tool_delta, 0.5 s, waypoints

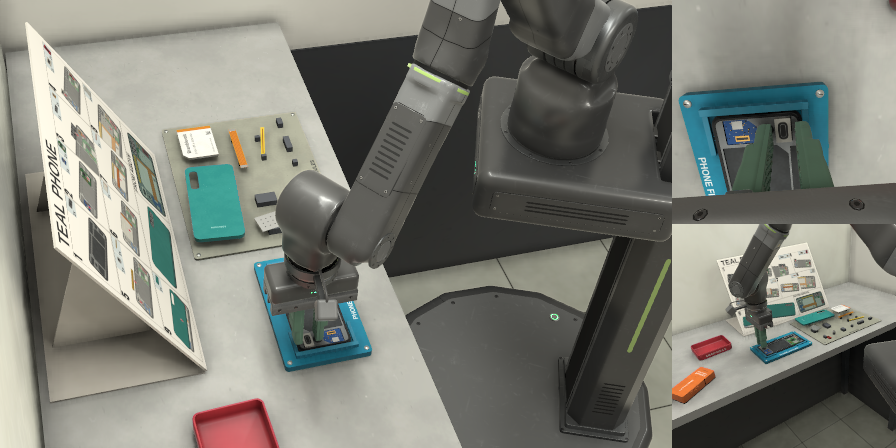R 25 1030 830, 0 100 0, -96 0 -29, 17. Camera 1060, 4 71 71, 100 -6 0

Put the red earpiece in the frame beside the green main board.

R476493480500500501507
